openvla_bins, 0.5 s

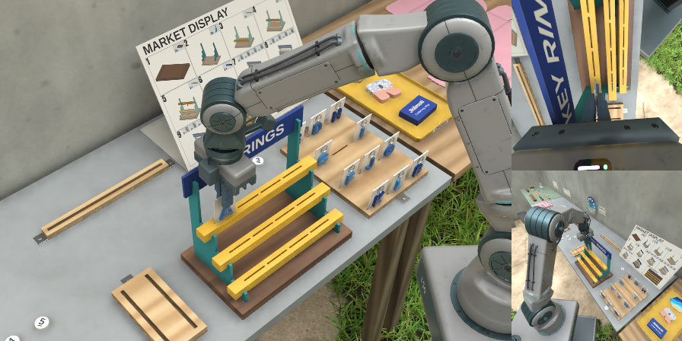R -55 50 1213, -3 67 74, 66 57 -49, 3. Base. Camera 1895, 0 -70 -71

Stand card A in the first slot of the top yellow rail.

128 128 128 128 128 128 40 128 128 128
